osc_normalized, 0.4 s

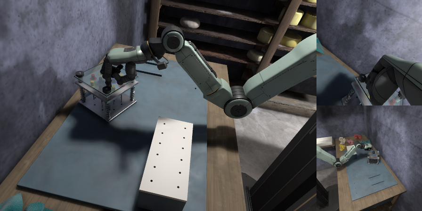R 762 91 1046, 31 15 -94, 93 13 33, 0, tips 27 53 96, 23 60 149, 8 52 90, -14 48 80. Base. Camera 546 665 1493, 5 -75 -66, -98 -17 12

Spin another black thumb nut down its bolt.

[-0.040, 0.159, -0.002, 0.000, 0.000, 0.000, 1.00, 0.000, 0.000, 0.000, 0.001, -0.007, -0.002, 0.000, 0.000, 0.000, 0.000, 0.000, 0.000, -0.001, 0.000, 0.002]
